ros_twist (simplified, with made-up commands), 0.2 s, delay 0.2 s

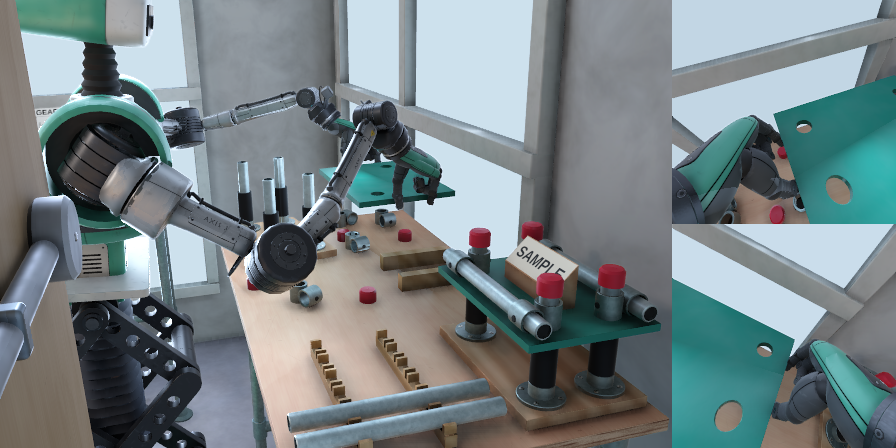R 595 -43 204, 0 26 -97, 100 0 0, 33, tips 11 14 125, 13 81 126, 6 43 68, -10 40 61, -21 40 55. L 588 262 203, 2 -44 -90, -100 -2 -1, 36, tips 11 -11 125, 13 -82 126, 6 -43 71, -10 -40 64, -21 -39 58. Base. Camera 115 -1186 566, 25 92 -32, 96 -27 -3

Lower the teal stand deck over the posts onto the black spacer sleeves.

right_twist: {linear: {x: -0.131, y: 0.160, z: 0.021}, angular: {x: 0.01, y: -0.01, z: 0.09}}
right_gripper: {position: 0.050}
right_thumb: {thumb_x: 0.001, thumb_y: -0.006, thumb_z: 0.000}
right_index: {index_x: -0.001, index_y: 0.007, index_z: 0.000}
right_middle: {middle_x: 0.000, middle_y: 0.003, middle_z: 0.012}
right_ring: {ring_x: 0.000, ring_y: 0.002, ring_z: 0.008}
right_little: {little_x: -0.002, little_y: 0.003, little_z: 0.006}
left_twist: {linear: {x: -0.151, y: 0.158, z: 0.022}, angular: {x: -0.01, y: -0.03, z: 0.08}}
left_gripper: {position: 0.038}
left_thumb: {thumb_x: -0.001, thumb_y: 0.038, thumb_z: 0.000}
left_index: {index_x: -0.002, index_y: -0.039, index_z: -0.001}
left_middle: {middle_x: 0.000, middle_y: 0.000, middle_z: -0.009}
left_ring: {ring_x: 0.000, ring_y: 0.000, ring_z: -0.008}
left_little: {little_x: 0.003, little_y: 0.000, little_z: -0.006}
cmd_vel: {linear: {x: 0.000, y: 0.000}, angular: {z: 0.00}}
